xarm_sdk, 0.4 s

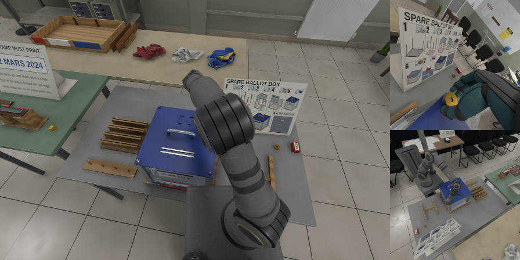R 475 58 264, 0 0 -100, 7 -100 0, 30, tips 14 18 104, 18 61 105, 2 61 106. Base. Head 0 56. Camera 11 159 819, 56 0 -83, 0 -100 0
arm.set_servo_cartesian([475.5, 57.7, 264.2, -180.0, 0.0, 4.3])
arm.set_gripper_position(318)
arm.move_thumb(13.7, 18.2, 104.4)
arm.move_index(18.2, 60.9, 105.5)
arm.move_middle(2.5, 60.9, 105.8)
base.move(0.0, 0.0, 0.0)
head.move(-0.1, 56.0)

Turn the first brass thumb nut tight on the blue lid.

arm.set_servo_cartesian([474.5, 59.1, 263.5, -179.9, 0.2, 59.6])
arm.set_gripper_position(326)
arm.move_thumb(12.7, 17.3, 104.4)
arm.move_index(18.2, 60.5, 105.5)
arm.move_middle(3.2, 61.1, 104.8)
